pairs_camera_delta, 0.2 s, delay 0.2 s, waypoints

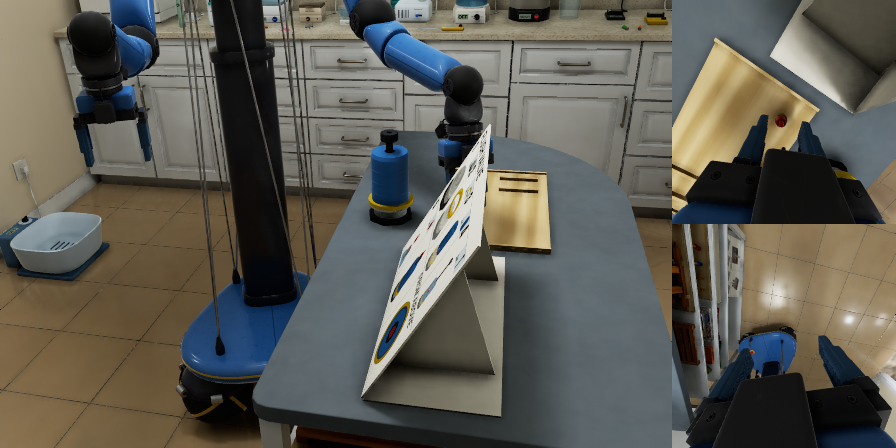R -403 -126 1249, 5 88 47, -99 11 -10, 94. L 257 -44 1318, 9 97 24, -99 12 -12, 45. Base. Camera 669, -5 -88 -47

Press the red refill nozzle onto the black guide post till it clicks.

L: position x=+4 y=+27 z=+14 rotation rx=-0.1 ry=+0.6 rz=+0.1 | base forward=+0 left=+0 turn_left=+0.0
